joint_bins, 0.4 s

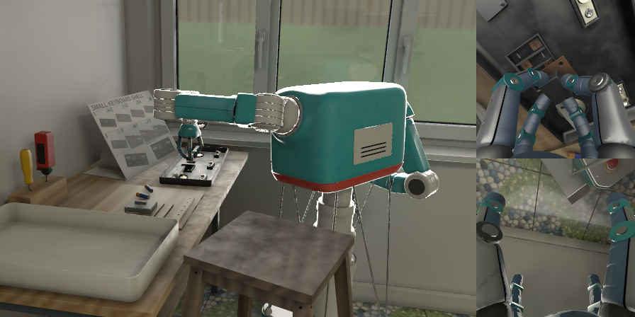R joints -31 6 -16 132 0 -97 0, 152 -253 553, -2 2 -100, 99 13 -2, 126, tips 0 -73 123, 72 0 123, 0 72 123, -72 0 123. L joints 82 54 -75 88 -89 84 -71, 526 237 797, -1 0 -100, -54 -84 1, 20, tips 0 17 122, 20 0 123, 0 -16 123, -20 0 122. Torso joints 315. Base. Camera -889 1157 1291, 74 -61 -29, -63 -78 3

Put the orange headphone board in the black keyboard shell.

128 128 128 128 128 128 128 255 128 128 128 128 128 128 128 128 128 128 128 128 145 60 126 14 128 133 86 9 128 124 125 122 128 122 128 133 122 133 128 123 128 128 128 128
